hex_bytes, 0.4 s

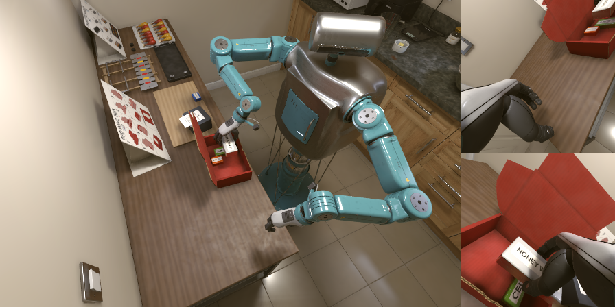R -20 892 673, 0 100 0, -96 0 -27, 52, tips 14 13 124, 21 80 126, 4 81 125. L 177 849 266, 14 99 1, 99 -14 6, 50, tips 15 -15 124, 21 -80 125, 4 -79 125. Base. Camera 1897, -1 83 56, 100 1 0

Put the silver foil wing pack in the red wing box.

B387DC9F18017FC7F49BF816801800800800800800800800800800800800800800797800800800800800800800800800800800800
